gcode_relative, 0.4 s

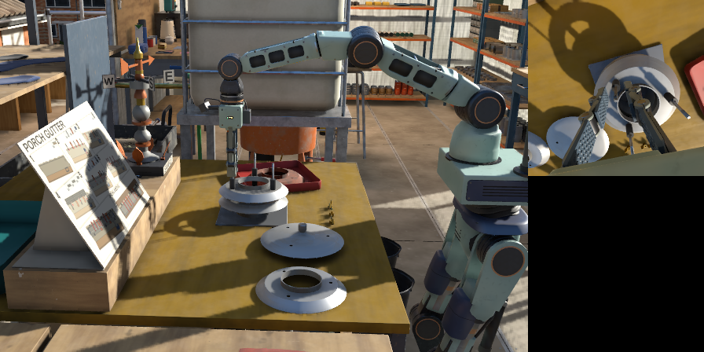R 701 18 1032, 0 0 -100, -1 -100 0, 30. Base. Camera 556 1664 1548, 3 -95 -31, -100 -4 1

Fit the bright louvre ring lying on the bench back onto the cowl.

G91 G1 X-13.6 Y30.5 Z42.5 A-0.1 B0.3 C1.4 S44.1
